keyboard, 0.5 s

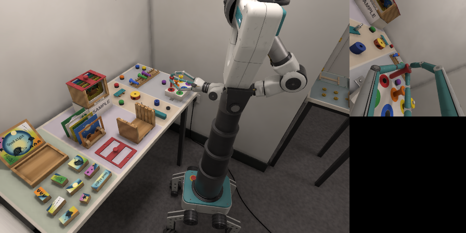R 13 669 1068, -88 5 47, 39 -50 77, 18, tips 0 -15 199, 14 7 198, -14 8 199. Base. Camera 1595, 3 68 74, 100 -4 0

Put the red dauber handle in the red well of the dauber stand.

> a1 f10 w2 l1 x15 middle -1 -1 0
